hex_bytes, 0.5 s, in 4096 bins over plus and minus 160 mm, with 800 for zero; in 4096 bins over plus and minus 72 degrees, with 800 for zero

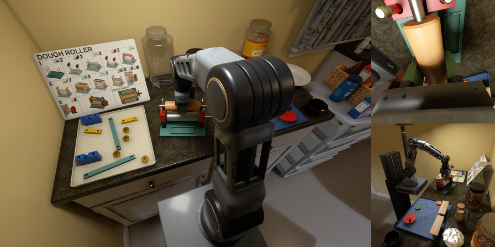R -14 481 480, -1 100 0, 0 0 100, 39. Base. Camera 602, 0 78 63, 100 0 0

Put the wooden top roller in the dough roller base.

80080184A800800800B04800800800
